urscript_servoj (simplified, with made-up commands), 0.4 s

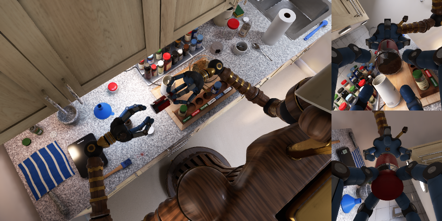R joints 88 28 -103 125 107 -63 -3, 478 22 329, 0 100 0, 86 0 51, 46, tips 0 -32 177, 33 2 178, 0 34 178, -33 2 178. L joints 95 58 -105 116 144 -65 17, 480 187 331, 0 -100 0, -97 0 25, 77, tips 0 48 179, 48 0 179, 0 -48 179, -49 0 179. Torso joints 522. Base. Camera 171 337 1333, 25 -23 -94, -60 -80 3
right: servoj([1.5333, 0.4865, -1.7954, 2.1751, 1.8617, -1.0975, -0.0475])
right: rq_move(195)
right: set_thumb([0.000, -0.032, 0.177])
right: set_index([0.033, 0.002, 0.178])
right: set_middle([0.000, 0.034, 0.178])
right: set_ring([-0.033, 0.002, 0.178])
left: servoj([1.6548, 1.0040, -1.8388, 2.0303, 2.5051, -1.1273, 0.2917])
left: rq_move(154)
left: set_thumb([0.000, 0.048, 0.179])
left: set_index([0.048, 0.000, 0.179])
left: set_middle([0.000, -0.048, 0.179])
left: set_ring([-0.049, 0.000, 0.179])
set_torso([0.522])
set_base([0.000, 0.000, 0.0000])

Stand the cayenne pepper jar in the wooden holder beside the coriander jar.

right: servoj([1.5342, 0.4857, -1.7963, 2.1749, 1.8626, -1.0974, -0.0484])
right: rq_move(214)
right: set_thumb([0.001, -0.005, 0.163])
right: set_index([-0.009, 0.005, 0.151])
right: set_middle([0.003, -0.007, 0.153])
right: set_ring([0.011, 0.000, 0.149])
left: servoj([1.6177, 0.9721, -1.8653, 2.0871, 2.4453, -1.0308, 0.3302])
left: set_index([0.049, 0.000, 0.179])
